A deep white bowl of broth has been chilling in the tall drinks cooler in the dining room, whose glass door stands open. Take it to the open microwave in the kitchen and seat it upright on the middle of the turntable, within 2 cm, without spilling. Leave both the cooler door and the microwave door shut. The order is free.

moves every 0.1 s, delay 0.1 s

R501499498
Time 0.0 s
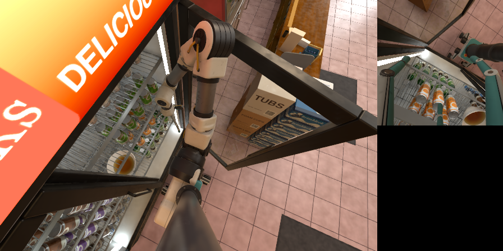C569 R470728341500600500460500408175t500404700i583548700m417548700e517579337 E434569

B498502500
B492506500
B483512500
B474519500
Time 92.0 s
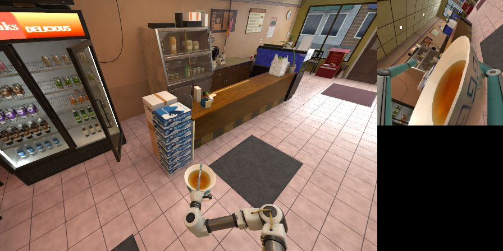C536 R519710393519505598499600495139t500424699i566538699m434538700e591684315 E500536

B497481489
B498482489
B498482489
Ri495496501 B498482489
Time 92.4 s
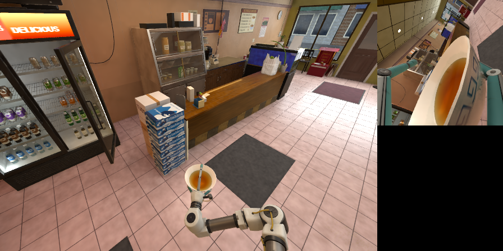C536 R519711393519506598499600495139t500424699i566538699m434538699e590684315 E500536

Rm505497501 B497482490
Ri495495501 B497482489
B498482489
B498482489
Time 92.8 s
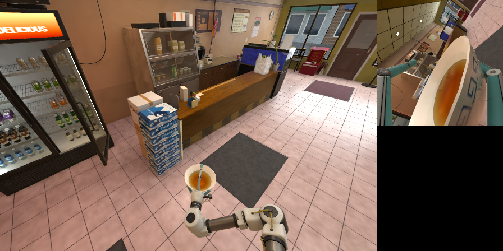C537 R519710393519506598499600495139t500424699i566538699m434538699e590684315 E500536

Rm505496501 B498483489
B497483489
B498482489
Ri495497502 B498482489
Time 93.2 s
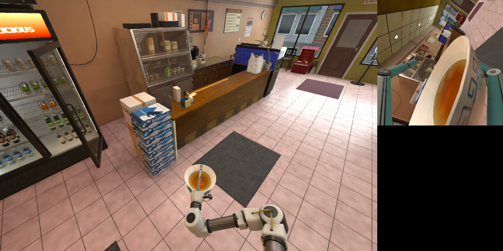C537 R519711393519506598499600495139t500424699i566538699m434538699e590684315 E500536

B498482489
B497483489
Ri494496501m505495501 B498483490
B498483490
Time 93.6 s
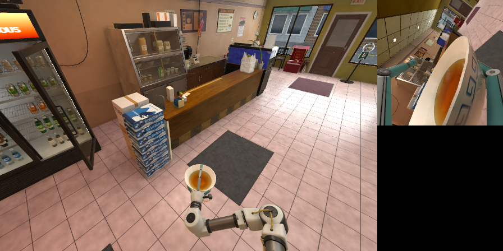C537 R519711393519506598499600495140t500424699i566539700m434539699e590684315 E500536

B498483490
B497483489
B498483489
B498483490
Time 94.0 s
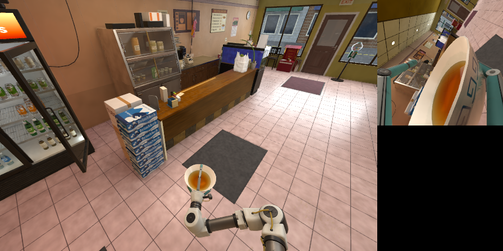C537 R519711393519506598499600495139t500424699i566538700m434538699e590684315 E500536

B498484491
B498484490
B498485490
B498485491
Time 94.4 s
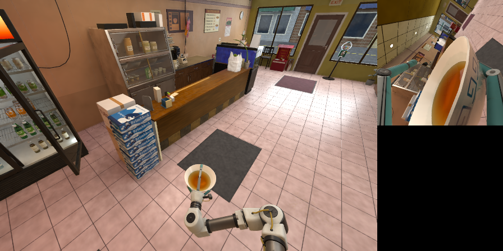C536 R519710393519506598499600495139t500424699i566538700m434538699e590684315 E500536

B498485491
B498485491
B498486491
Ri496496500 B498486491
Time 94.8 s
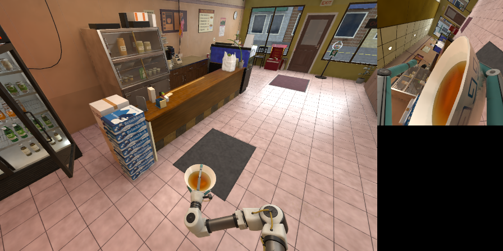C537 R519711393519506598499600495139t500424699i566538700m434538699e590684315 E500536

B498486491
Ri496496501m506496502 B498486492
B499487492
B499488492
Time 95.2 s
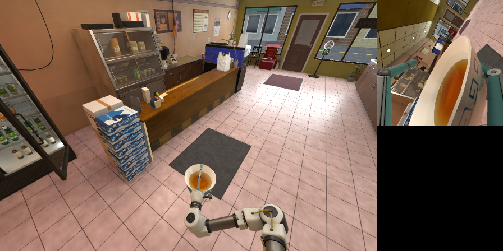C537 R519711393519506598499600495139t500424699i566538699m434538700e590684315 E500536

Rm506496501 B498488493
B498488493
B499489493
Rm505496501 B499489493
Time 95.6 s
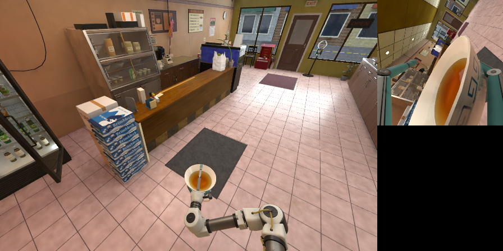C536 R519710393519505598499600495139t500424699i567538699m435538700e591684315 E500536

Ri494496502 B499489494
B499490494
B499491494
B498491494
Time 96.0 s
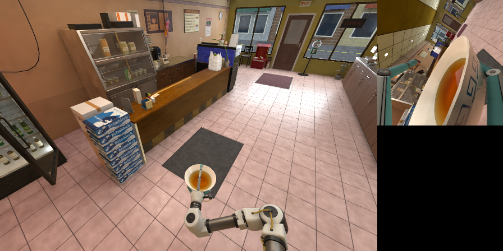C537 R519711393519506598499600495140t500424699i567538699m435538700e590684315 E500536

B498491495
Ri494496501m504496500 B499492495
B499492495
Ri494496501m505496501 B499493495
